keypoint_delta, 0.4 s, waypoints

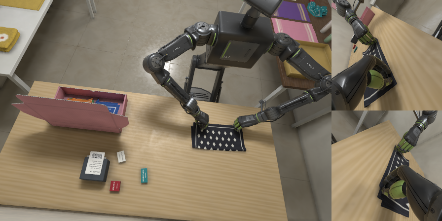R 319 1064 417, -2 98 -20, 100 1 -9, 7, tips 15 37 125, 21 61 127, 4 56 126, -12 61 121, -28 59 109. L 578 1065 407, -2 98 -18, 100 1 -8, 9, tips 16 -36 125, 21 -62 126, 4 -57 126, -12 -58 122, -27 -60 109. Base. Camera 1082, 9 90 42, 100 -10 0

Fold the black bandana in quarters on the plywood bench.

R498506500503499500490499501t500509500i500486498m500490500r500493500l500492500 L502505499493500502510500501t499492500i500512500m500510500r500508500l500508500 B500500500
